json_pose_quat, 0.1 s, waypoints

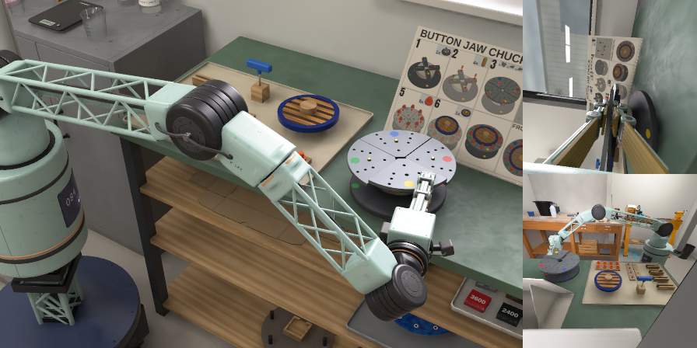R 1042 -178 104, 29 96 0, 0 0 -100, 9. Base. Camera 779 -1314 1025, -7 78 -62, 100 6 -4
{"arm": {"position": [1.042, -0.178, 0.104], "rotation": [0.698, -0.700, 0.106, -0.104], "gripper": 0.009}, "base": [0.000, 0.000, 0.000]}

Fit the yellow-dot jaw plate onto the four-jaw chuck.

{"arm": {"position": [1.042, -0.178, 0.098], "rotation": [0.699, -0.699, 0.105, -0.105], "gripper": 0.000}}
